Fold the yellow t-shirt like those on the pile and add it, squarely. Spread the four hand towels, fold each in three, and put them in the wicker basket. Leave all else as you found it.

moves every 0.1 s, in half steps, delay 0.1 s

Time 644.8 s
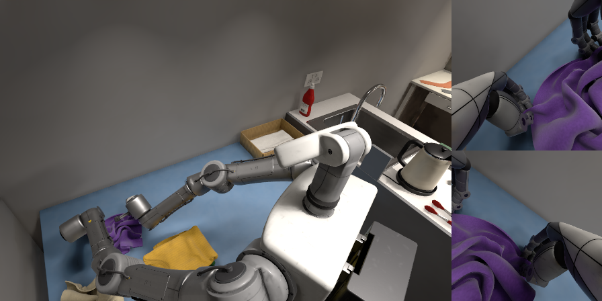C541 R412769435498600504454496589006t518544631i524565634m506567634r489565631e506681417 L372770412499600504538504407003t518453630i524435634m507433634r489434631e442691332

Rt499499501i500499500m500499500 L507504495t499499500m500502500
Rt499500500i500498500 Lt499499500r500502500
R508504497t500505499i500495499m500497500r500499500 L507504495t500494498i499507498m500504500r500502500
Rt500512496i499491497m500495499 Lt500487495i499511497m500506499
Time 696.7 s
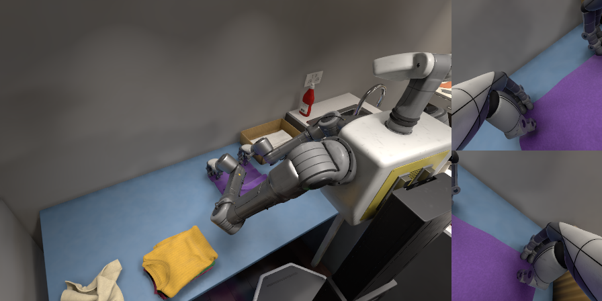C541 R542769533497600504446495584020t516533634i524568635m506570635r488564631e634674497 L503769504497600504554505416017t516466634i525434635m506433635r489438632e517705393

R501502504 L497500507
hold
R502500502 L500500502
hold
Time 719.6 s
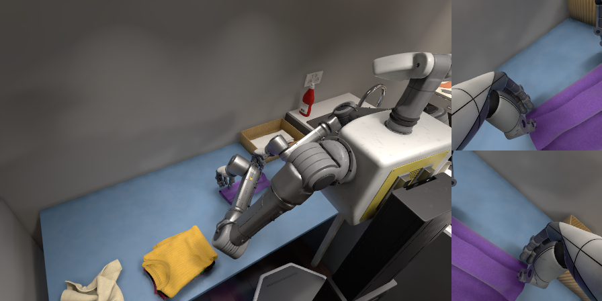C541 R559755507508599489441513580015t516535634i525566636m507567636r489566632e652667509 L517755475508599490559487420015t516465634i525433635m507433635r489434632e518708372

R495500509496500499500i500494500m500494500r500494500 L495500509t500497500i500505500m500505500r500506500
Rt501504500i500494499m500494499r500494500 Li500505500m500505500r500506499
Rt501504500i500494499m500494499r500495500 Lt501497500i500505500m500505500r500505499
Rt501504500m500495500 Lt501497500i500505500m500505500
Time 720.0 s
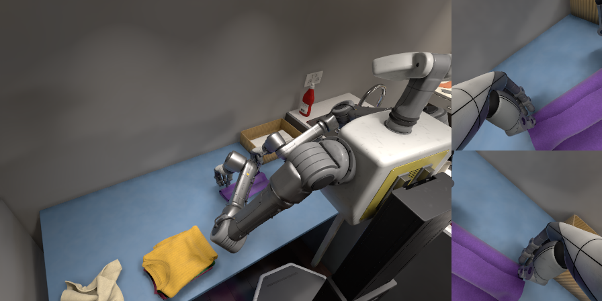C541 R558756509509599486441517579004t517540634i525559636m507560636r489558632e650666509 L516756477510599486559483421006t517461634i525439636m507439635r489441632e517707375

Rt501504500i500497500 Lt501497501i500505500m500504500
Rt500502499i500499500m500499500 Lt501497501m500503500
Rt501510496i499495498m500497498 Lt501496500
R502502500t502519492i497489496m499494497 L502502502t501494498i499504499m500502499
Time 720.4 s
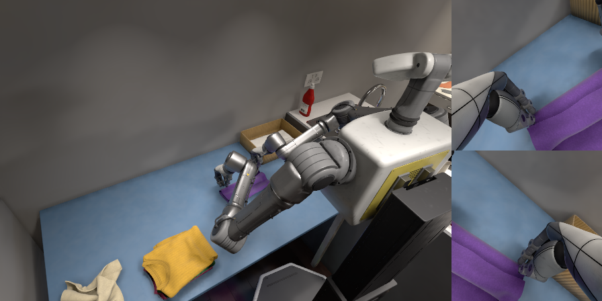C541 R558756509509599486441517579000t517543634i525556635m507555636r489555632e650666509 L516756477510599487559483421000t517458635i525444636m507445636r489444631e517707375

R502508500500500498500t503526488i497485493m499493496 L502508502t501488495i498507497m499503498
R502514500t503525489 L502514502498500500500t502481492i497511495m499505497
R502520500t502523489i496486493e489506494 L502520502t503474488i497515493m499507496
R504522499t502520491i493489495m500496498 L503522504t503475489i497515493
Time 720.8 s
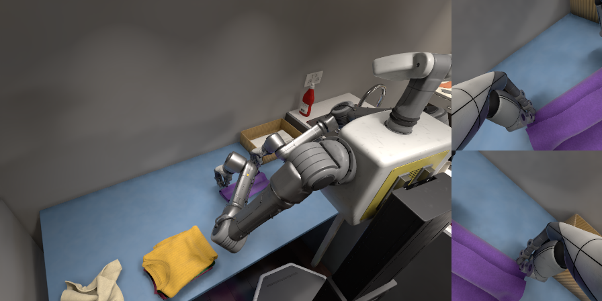C541 R558758509510598486441518579000t519550632i529553635m506552633r489555632e649667508 L516758478510599486559483421000t518454634i525445636m506446634r489445631e518707376

R504522499t501518492 L504524501t502477489
R504524499t501518492i494486494 L504524499t502480490i493513494
R502524500t501517491r500498500 L504522497t502480490
R502520500t501517491i493484493r500496500 L502518498t502480490i493516493m500506498r500504500
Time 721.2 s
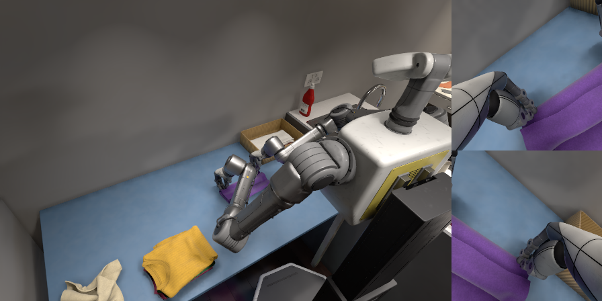C541 R558763509510598486441518579000t519553632i528556636m506551633r489555632e648669506 L516763478510598485559482421000t519449632i528445636m506449633r489445631e519708376

R502514498t501517491 L502514500t502481490
R504506499t501517491 L502508500t502481490m500505498
Rt501518491i496482492m500497499 L502504498500500500500t502480490
Rt501518491 L502500498t502480491
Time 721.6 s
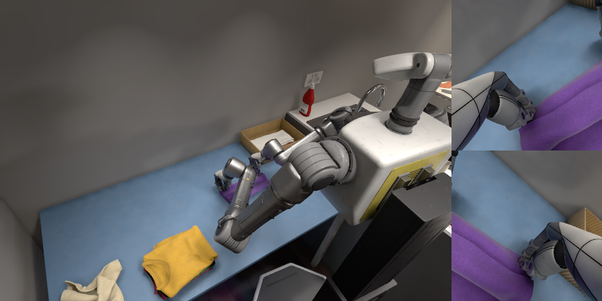C541 R558766509510598486441518579000t519552632i525558636m506550633r489552632e648672505 L516766478510598486559483421000t519450632i527444636m506451633r489448631e520709376

Rt501518491 Lt502480491
Rt501518491 Lt502480491
R502500498t501518491 Lt502480490
Rt501518491 Lt502480490
R502500498t501518491 L502500498t502480490
Rt501518491 Lt502480490
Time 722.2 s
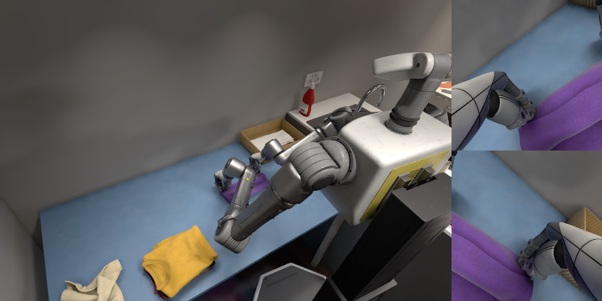C541 R558767509510598486441517579000t519553631i528556636m506550633r489552632e648672505 L516767478510598486559482421000t519449632i527444636m506451633r489448631e520709376

R502502498t501517491 Lt502480490
Rt501517491 L502500500t502480490
R504498497505500503500t501513493i494487494m500499499r500501500 L504500497505500503500t501484492i495514494m500501499r500499501
R507496495511500506500t500504499i496492497m500502501r500503500 L505498493511500508500t500493498i497508497m500498501r500497501
R509496491513500508500t498491502i498500499m501509502r500509500 L509496491513500508500t499506501i499499499m501491502r500493500
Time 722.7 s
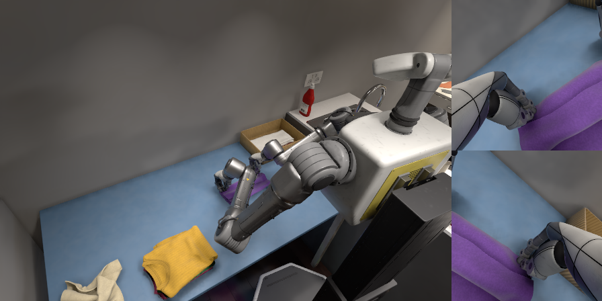C541 R558767509510599487441516579000t519552631i528556636m506550633r489552632e648672504 L516767478509599487559484421000t519449632i527444636m506451633r489448631e521709376

R509498491509500507500t498490503i499501500m501507503r500505500 L509498491509500507500t499508502i499498499m501493502r500496500
R507498493505500505500t498488502i499503499m501511502r500506500 L507498493505500505500t498509502i499497499m501490502r500494500
R507500495t498489503i499501500m500508503r500501500 L507500495505500503500t499506502i499499499r500498500
R507500495502500502500t498489502i499504500m500510501r500504500 L507500495t499505501i499497500m500490502r500495500
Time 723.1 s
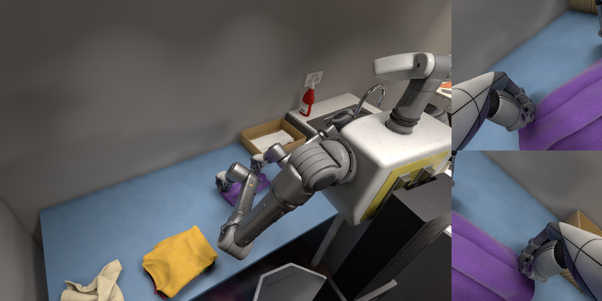C541 R559766508505600494441508580000t518545633i526559636m507557635r489558632e651675504 L517766477504600493559492420000t518455634i526441635m507444634r489442631e523710371

R507500493i499502500m500507501r500502500 L507498493502500502500t500502500i499499500r500499500
R507500493502500502500t498491500i499505499m500510500r500505500 L507498493502500502500t499505500i499496500m499491501r500496500
R507498493502500502500t499495500i499503500m500505501r500502500 L507500493502500502500t499503500i500498500m500495501r500499500
R507498493502500502500t499494500i499506500m500507501r500504500 L505500493t499505500i500495500m500493500r500496500
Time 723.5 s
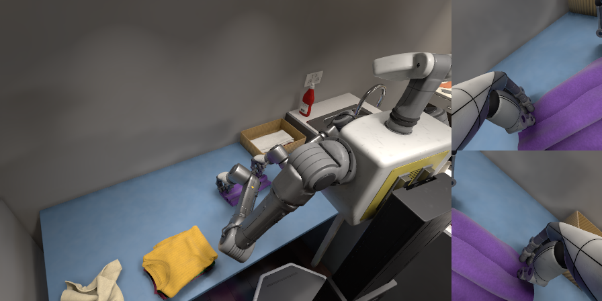C541 R560766507504600496441506580015t516534635i525563635m507567635r489563632e653676503 L518766475503600496559495420008t517460634i524437635m506434635r489438631e524711369

R507500493t499495500i500505500m500505501r500504500 L505498493t500503500i500497500m500496501r500498500
R507500493t500498500i500507500m500508500r500507500 L505498493t499506500i500494500m500494500r500495500
R507500493502500502500t500501499i501504500m500505500r500503500 L507500493502500502500t499504500i500496500m500496501r500497500
Rt500499499i500506500m500506500r500505500 L507500493t499505500i500494500m500494500r500495500
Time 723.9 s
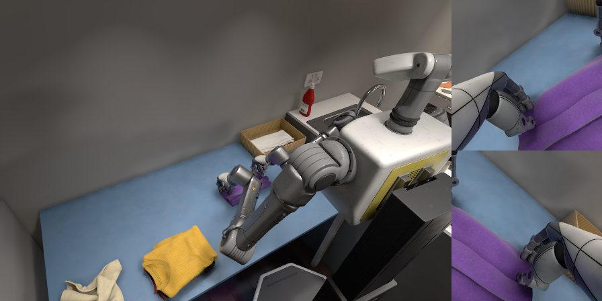C541 R561766506503600496441505580025t515529635i524569635m507572636r489568632e654677503 L519766474503600496559495420016t516464634i525433635m506430636r489435631e525711368

R507500493t500500499i500502500m500504500 L507498493t500502500m500497500r500497500
R507498493t499496500i500505500m500506500r500506500 L505498493t499505500i500494500m500495500r500495500
R507498493i500502500 L505500493t499503500m500497500r500497500
R505498495t499494500i500505500m500506499r500506500 L505500493t499506500i500494499m500495499r500495500
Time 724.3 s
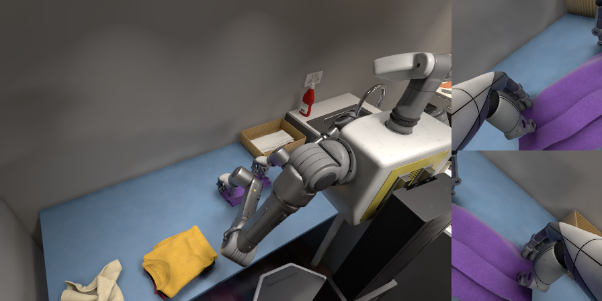C541 R562766505503600497441504580030t515529634i525574635m507578635r489573632e655678503 L520766473502600497559496420026t516468634i525427635m506425635r489430631e526711366

R505500495t499497500i500502500m500503500r500502500 L507498493t500503500i500496499m500497499r500497500
R507500493t499495500i500506500m500505500r500505500 L507498493500500502500t499505500i500494500m500495500r500495500
R507498493r500502500 L507500493i500495500r500496500
R507498493502500502500t499494500i500507500m499506500r500506500 L505500493t499507500i500496501m499494500r500494500
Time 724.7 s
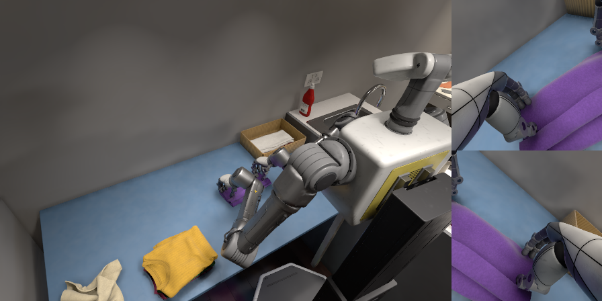C541 R563766503503600497441504580042t514524634i525581635m507584635r489579632e656678503 L521766472501600497559497420038t515473634i525420635m507419635r489424631e526711364

R505500493t499497500i500504500m499502500r500502500 L505498495502500500500t499505500i500499501m499497500r500497500
R505500493t499495500i500506500m499504500r500505500 L505498495t499508500i500497501m500495500r500495500
R505498493m500502500r500503500 L505500493t499504500i500498500m500497500r500497500
R507498493t499492500i500507499m500505500r500506500 L507500493t499505500i500495500m500495500r500494500
